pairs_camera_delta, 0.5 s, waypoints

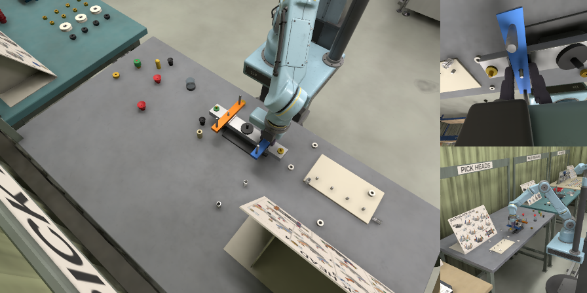R 153 -16 818, -1 50 86, -77 -55 31, 23. Base. Camera 775, 1 -50 -86

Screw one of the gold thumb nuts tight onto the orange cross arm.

position x=+2 y=-1 z=-4 grip=+11 | base forward=+0 left=+0 turn_left=+0.0
